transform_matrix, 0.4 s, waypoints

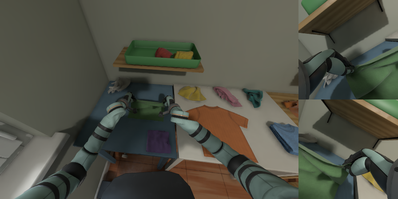R 556 -123 846, 49 26 -83, 87 -20 45, 0, tips 13 40 101, 20 45 105, 4 45 104. L 590 73 847, 43 -30 -85, -89 0 -45, 0, tips 12 -35 105, 19 -40 105, 3 -40 105. Base. Head -3 41. Camera 149 -4 1354, 65 -4 -76, -5 -100 1
right matrix: 0.047 0.870 0.491 0.556 0.944 -0.200 0.263 -0.123 0.327 0.451 -0.830 0.846; gripper: 0.000; thumb: 0.013 0.040 0.101; index: 0.020 0.045 0.105; middle: 0.004 0.045 0.104
left matrix: -0.141 -0.892 0.430 0.590 -0.953 0.004 -0.304 0.073 0.269 -0.453 -0.850 0.847; gripper: 0.000; thumb: 0.012 -0.035 0.105; index: 0.019 -0.040 0.105; middle: 0.003 -0.040 0.105
base: 0.000 0.000 0.000
head: -0.049 0.719

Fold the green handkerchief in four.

right matrix: 0.052 0.861 0.506 0.529 0.950 -0.199 0.240 -0.116 0.307 0.468 -0.828 0.827; thumb: 0.015 0.052 0.096; index: 0.017 0.033 0.099; middle: 0.004 0.040 0.102
left matrix: -0.142 -0.892 0.430 0.562 -0.953 0.006 -0.303 0.080 0.268 -0.453 -0.850 0.828; thumb: 0.015 -0.055 0.095; index: 0.016 -0.027 0.099; middle: 0.004 -0.034 0.101
base: 0.001 0.000 0.001
